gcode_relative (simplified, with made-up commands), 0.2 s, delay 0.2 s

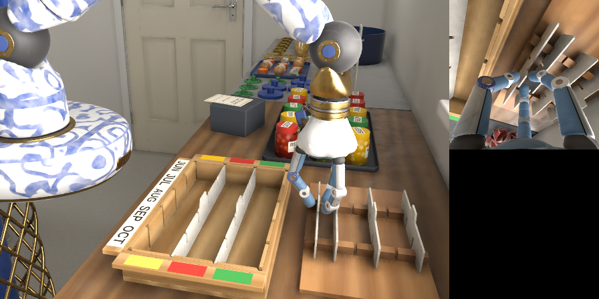R 612 -23 61, 1 -1 -100, 100 2 1, 18, tips 0 -17 147, 15 9 147, -15 9 147. Base. Camera 611 -691 427, -22 89 -39, 97 24 0

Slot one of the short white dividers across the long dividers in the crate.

G91 G1 X0.0 Y0.0 Z0.0 A0.0 B0.0 C0.0 S0.0
M100 (thumb) 0.0 3.7 0.1
M100 (index) -3.0 -1.8 0.3
M100 (middle) 3.0 -1.7 0.2
